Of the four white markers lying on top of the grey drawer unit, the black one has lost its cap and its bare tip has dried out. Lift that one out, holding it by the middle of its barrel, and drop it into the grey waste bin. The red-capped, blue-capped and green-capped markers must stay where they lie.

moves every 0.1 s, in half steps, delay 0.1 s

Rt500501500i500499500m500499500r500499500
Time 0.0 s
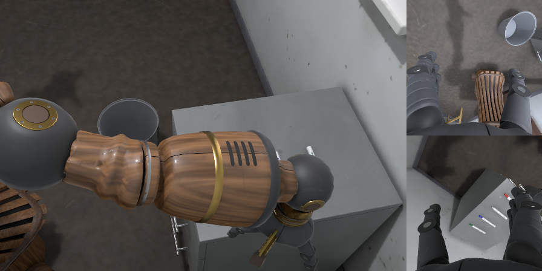C555 R541676314500600500416500554126t500425645i523574647m500574647r477574647e460590309 L354688526500600500584500445126t500576645i523426647m500426647r477426647e309651456

R501494510500498500500t500509500i500491500m500491500r500491500
R501488529500494500500t500512500i500488500m500488500r500488500
R503480549500490500500t500511499i500489499m500489499r500489499
R503474565500486500500t500508499i500490499m500490499r500490499
R502470576500478500500t500507500i500489500m500489500r500489500
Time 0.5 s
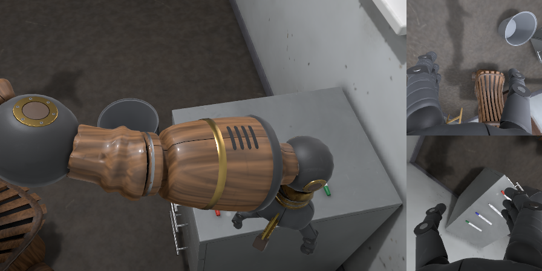C555 R541672324500600500412500548104t500438645i523559647m500559647r477559647e460589310 L355688526500600500584500445126t500576645i523426647m500426647r477426647e309651456

R501466582500472500500t500506500i500488500m500488500r500488500
R502466584500470500500t500507500i500488500m500488500r500488500
R499466581500468500500t500507500i500488500m500488500r500488500
R498468579500468500500t500508499i500488500m500488500r500488500
R500468577500468500500t500509499i500488500m500488500r500488500
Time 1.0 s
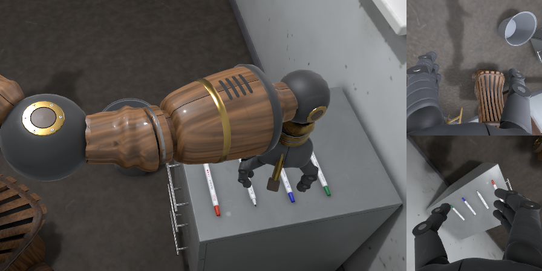C555 R541662349500600500402500518074t500448645i523539647m500539647r477539647e462596316 L355688526500600500584500445126t500576645i523426647m500426647r477426647e309651456

R498468577502468499500t500510500i500488500m500488500r500488500
R496466580500468500500t500511500i500488500m500488500r500488500
R495464582500468500500t500511500i500495500m500495500r500495500
R495464584500470500500t500511500i500495500m500495500r500495500
R495466576500476500500t500512500i500497500m500497500r500497500
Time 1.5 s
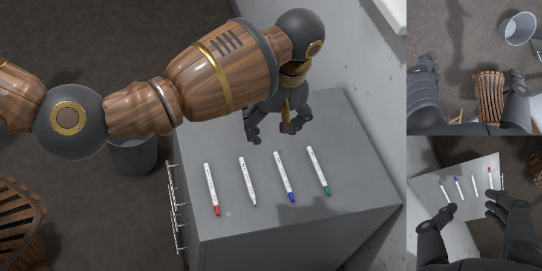C555 R541653369500600500400500491050t500461645i523528647m500528647r477528647e464605330 L355688526500600500584500445126t500576645i523426647m500426647r477426647e309651456

R495470566500482500500t500512500
R494476549500488500500t500504499i500497499m500497499r500497499
R495482536500494500500t500511497i500493498m500493498r500493498
R497490521500496500500t500503500i500499500m500499500r500499500
R500496508t500511498i500496500m500496500r500496500
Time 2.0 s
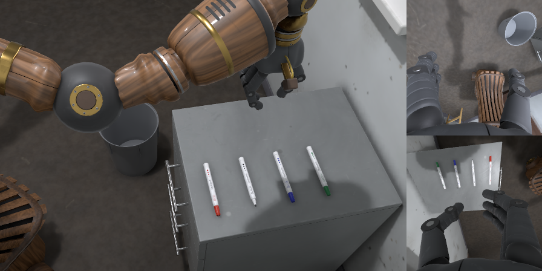C555 R540647381500600500402500480031t500474644i523522645m500522645r477522645e466608342 L355688526500600500584500445126t500576645i523426647m500426647r477426647e309651456

Rt500500501i500503501m500503501r500503501
hold
hold
R499502498 L500500500
R498508501e499510498 L500508500e500510500
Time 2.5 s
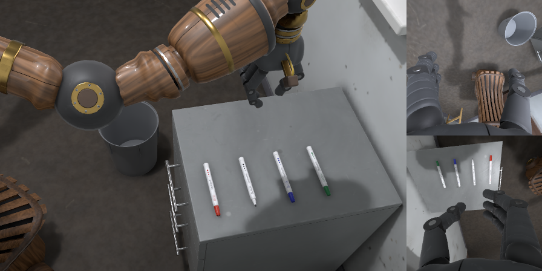C555 R540648381500600500402500480033t500474645i523524646m500524646r477524646e466608342 L355688526500600500584500445126t500576645i523426647m500426647r477426647e309651456

R498518501e500520500 L500518500e500520500
R500526500e500528500 L499526498e500530500
R500534500e500534500 L500534500e500536500
R500542500e500540500 L500542500e500540500
R500550500e498544501 L498548501e498542499
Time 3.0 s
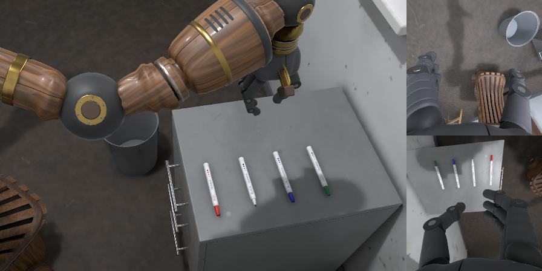C555 R540656382500600500402500480033t500474645i523524646m500524646r477524646e466617342 L355697526500600500584500445126t500576645i523426647m500426647r477426647e309659456

R499550498e498544499 L498550501e498542499
R499542498e499542498 L499544498e499542498
R500538500e500540500 L499538498e500542500
R500538500e500540500 L500538500e500540500
R500540500e500540500 L500540500e500540500
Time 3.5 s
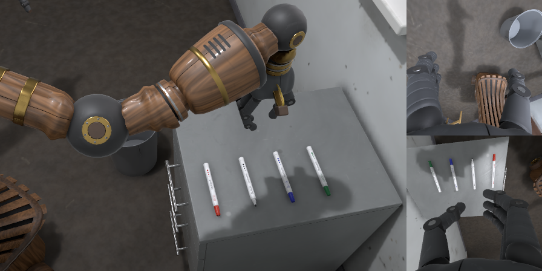C555 R540669382500600500402500480033t500474645i523524646m500524646r477524646e466628342 L354709526500600500584500445126t500576645i523426647m500426647r477426647e309671456

R500538500e500540500 L500540500e500540500
R500540500e500540500 L499540498e500540500
R499538498e499540498 L500538500e500540500
R498540499e499540498 L500540500e500542500
R498538501e500540500 L500538500e500542500
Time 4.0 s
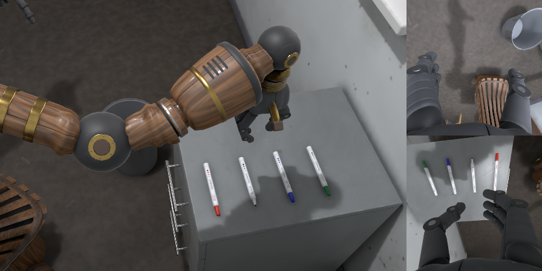C555 R540680381500600500402500480033t500474645i523524646m500524646r477524646e466640342 L355720526500600500584500445126t500576645i523426647m500426647r477426647e309682456

R500540500e500540500 L500540500e500542500
R500538500e500540500 L500538500e500542500
R500540500e500540500 L499540498e500542500
R500540500e500540500 L500540500e500540500
R500540500e500540500 L498542501e500540500
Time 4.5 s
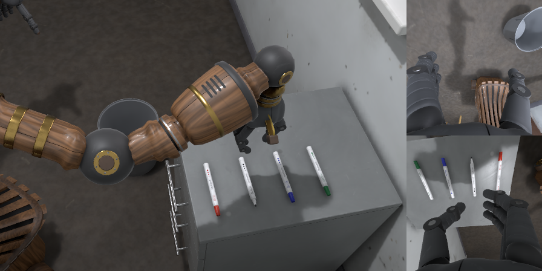C555 R540692382500600500402500480033t500474645i523524646m500524646r477524646e466651342 L355733526500600500584500445126t500576645i523426647m500426647r477426647e309693456

R500540500e500540500 L498540501e500540500
R500538500e500540500 L499538498e500540500
R499538498e500540500 L500538500e500540500
R499538498e499540498 L500538500e500540500
R500538500e500540500 L500538500e500540500
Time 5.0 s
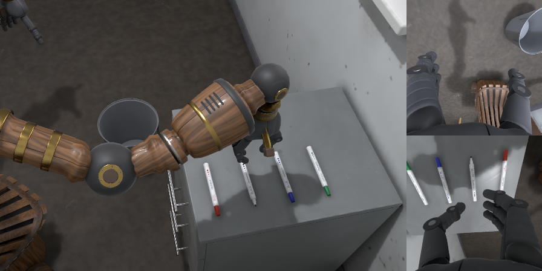C555 R540702381500600500402500480033t500474645i523524646m500524646r477524646e466662342 L354743526500600500584500445126t500576645i523426647m500426647r477426647e309705456

R498538501e500540500 L500538500e500540500
R498536501e500540500 L500538500e500540500
R500532500e502538499 L500532500e501540502
R500524500e502532501 L500522500e501536502
R500514500e502520499 L500514500e501522502
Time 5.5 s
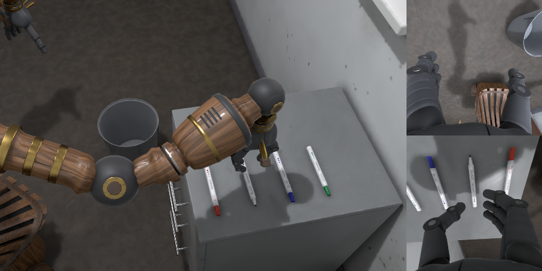C555 R540712382500600500402500480033t500474645i523524646m500524646r477524646e466672342 L355752526500600500584500445126t500576645i523426647m500426647r477426647e309715456

hold
hold
hold
hold
hold
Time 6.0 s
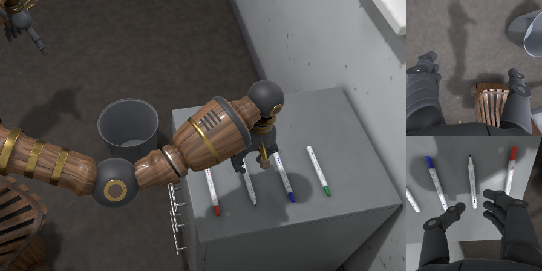C555 R540712382500600500402500480033t500474645i523524646m500524646r477524646e466673342 L355753526500600500584500445126t500576645i523426647m500426647r477426647e309716457

R499516498
R499532498
R501544498
R501550498
R499554498
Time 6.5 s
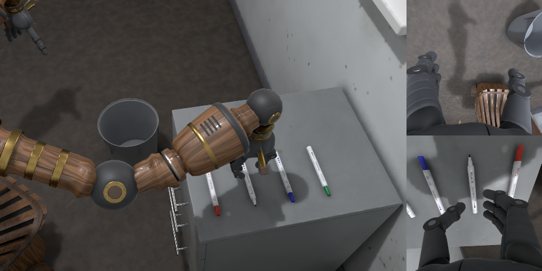C555 R540723381500600500402500480033t500474645i523524646m500524646r477524646e465676342 L355753526500600500584500445126t500576645i523426647m500426647r477426647e309716456

R499552498
R499544498
R500536500
R500524500
R500514500500498500500
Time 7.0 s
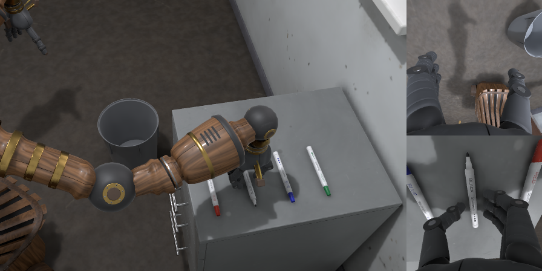C555 R540733381500600500402500480033t500474645i523524646m500524646r477524646e463680343 L355753526500600500584500445126t500576645i523426647m500426647r477426647e309716457

hold
R500504500
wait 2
Rt500504500i500496500m500496500r500496500
hold
Ri500495500m500496500r500496500
Rt500504500i500496500m500496500r500496500
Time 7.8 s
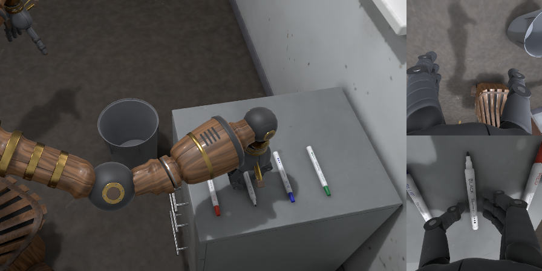C555 R540733381500600500402500479027t500476645i523521646m500521646r477521646e463680344 L354753526500600500584500445126t500576645i523426647m500426647r477426647e309716456

Rt500504500i500496500m500496500r500496500
Rt500504500i500496500m500496500r500496500
Rt500504500i500496500m500496500r500496500
Rt500504500i500496500m500496500r500496500
Rt500504500i500496500m500496500r500496500
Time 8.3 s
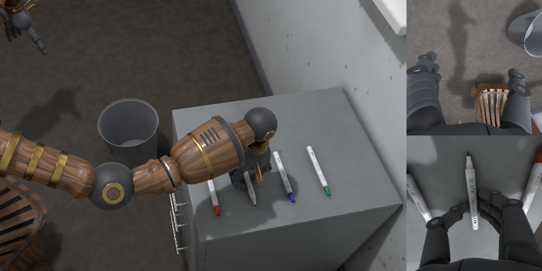C555 R540733381500600500402500479019t500480645i523516646m500517646r477517646e463680343 L354753526500600500584500445126t500576645i523426647m500426647r477426647e309716456

R498504499t500504500i500496500m500496500r500496500
Rt500505500i500496500m500496500r500496500
Ri500495500m500496500r500496500
Rt500502500i500495500m500496500r500496500
Rt500499500i500501500m500495500r500501500
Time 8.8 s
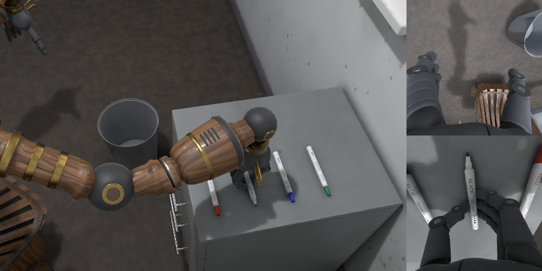C555 R540733381501600500402501479011t500483645i523511647m500512647r477512647e463680343 L354753526500600500584500445126t500576645i523426647m500426647r477426647e309716456

Rt500510496i500496498m500496498r500496498
Rt500520491i500491496m500492496r500491496
Rt500528486i500486494m500488494r500486494
Rt500526487m500487494
R500496500
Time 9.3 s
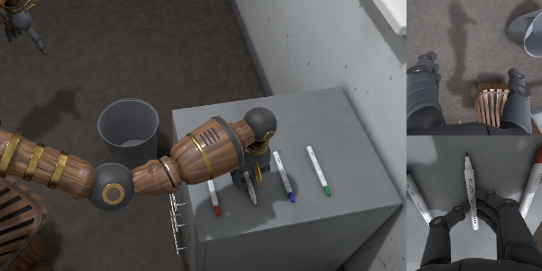C555 R540733381500600500402500479008t500485644i523510646m500510646r477511646e463680343 L354753526500600500584500445126t500576645i523426647m500426647r477426647e309716456

R500484500t500524487
R500468500i500486494
R498454501
R498452501 L500500500
R501456496 L500500500
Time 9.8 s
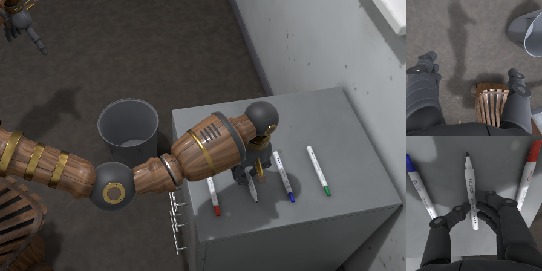C555 R540726381500600500402500479007t500485644i523510646m500510646r477511646e464677342 L354753526500600500584500445126t500576645i523426647m500426647r477426647e309716456

R501464496
R499472498
R500482500
L500500500
hold
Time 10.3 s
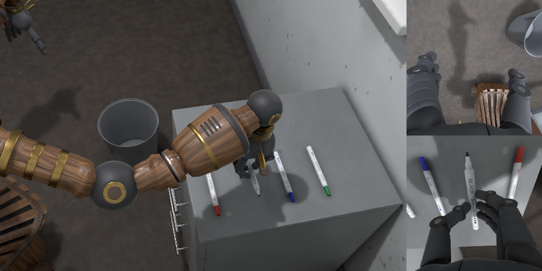C555 R540718381500600500402500479007t500485644i523510646m500510646r477511646e465675342 L354753526500600500584500445126t500576645i523426647m500426647r477426647e309716456

R499500502
hold
R489496505
R470492510502500499500
R447488518
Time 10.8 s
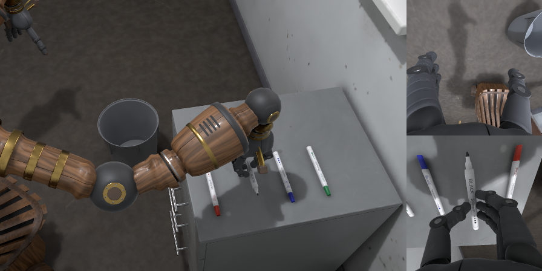C555 R537717382500600500402500479007t500485644i523510646m500510646r477511646e464675339 L355753526500600500584500445126t500576645i523426647m500426647r477426647e309716456

R429486529502500499500
R417488538504502499500
R406490545506502500500
R402496551506500500500
R403502557506500500500
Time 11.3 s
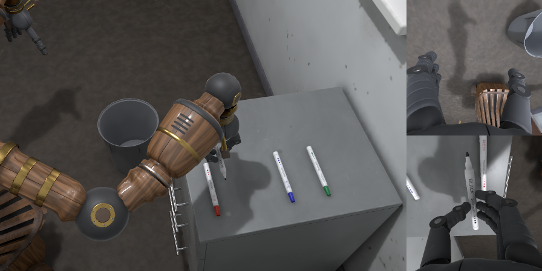C555 R514715393502600503402503480007t500485644i523510646m500510646r477511646e461673325 L354753526500600500584500445126t500576645i523426647m500426647r477426647e309716456

R407508562506500500500
R410514565508500500500
R415520568508502500500
R419526569508502498500
R424532572508500498500
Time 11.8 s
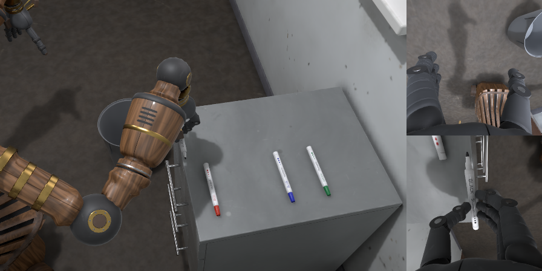C555 R490720411504599510402506481007t500485644i523510646m500510646r477511646e455688331 L354753526500600500584500445126t500576645i523426647m500426647r477426647e309716456

R429536575508500500500t500523488m500486493
R433542576510500497500
R437548577510500497500
R441552575508502498500
R443554573507502496500
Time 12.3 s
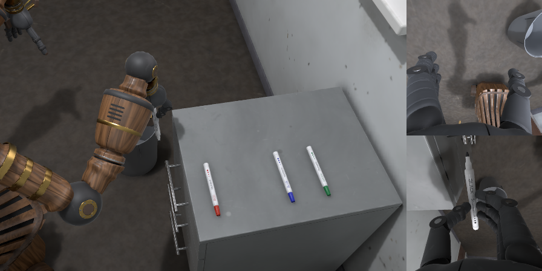C555 R470734434506598518402509483007t500485644i523510646m500510646r477511646e435712352 L355753526500600500584500445126t500576645i523426647m500426647r477426647e309716456

R448556576509500496500
R452562577510500497500
R456566578508502498500
R458568575507502496500
R462570574509500496500
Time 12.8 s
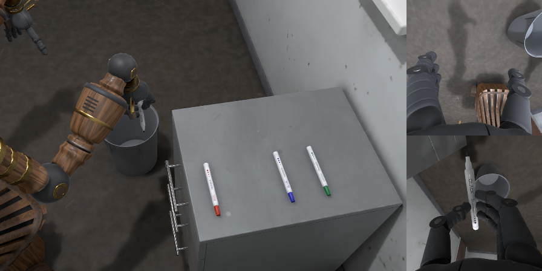C555 R459750453508597525402513484007t500485644i523510646m500510646r477511646e411722371 L354753526500600500584500446126t500576645i523426647m500426647r477426647e309716457

R463574572509500496500
R466576569510502497500
R469578564510502497500
R471580563509502496500
R473584563507502496500
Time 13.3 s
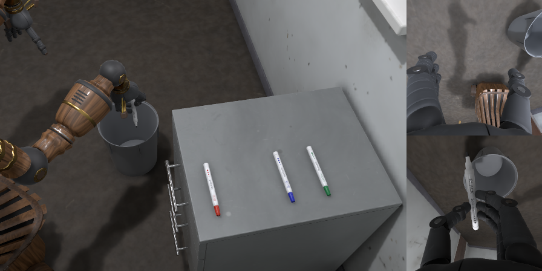C555 R449771473511594532402516486007t500485644i523510646m500510646r477511646e397723382 L354753526500600500584500445126t500576645i523426647m500426647r477426647e309716456

R475588560508500498500
R476590556508500498500
R477590547508502498500
R480588541506502498500
R482584534506502498500
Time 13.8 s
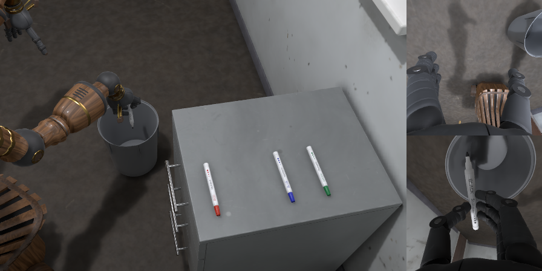C555 R442796488513592536403519487007t500485644i523510646m500510646r477511646e396718394 L354753526500600500584500445126t500576645i523426647m500426647r477426647e309716456

R484576525
R487564512
R493548504502500499500
R496532499502500499500
R498514499
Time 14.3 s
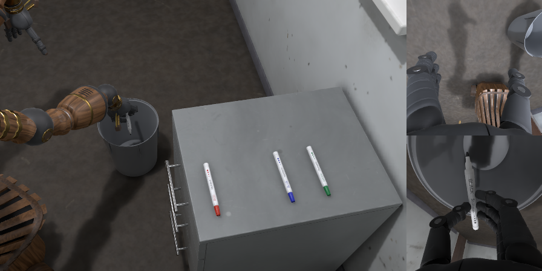C555 R438812492514591539403520488007t500485644i523510646m500510646r477511646e401711404 L354753526500600500584500445126t500576645i523426647m500426647r477426647e309716456

hold
hold
hold
R502496499t500514494i500491496m500491496r500491496
Rt500502499i500498499m500498499r500498499 L499498498
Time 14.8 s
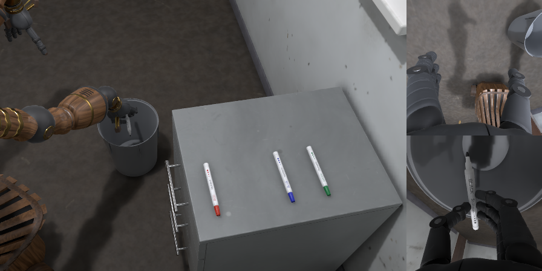C555 R438812492514591539403520488008t500485644i523510646m500510646r477511646e401711404 L354753526500600500584500446126t500576645i523426647m500426647r477426647e309716456

R500496500t500499500i500501500m500501500r500501500
R499496498t500498500i500503500m500503500r500503500
R501494498t500497500i500504500m500504500r500504500
R502492499t500494500i500509500m500508500r500508500
R500486500t500485500i500516500m500516500r500516500
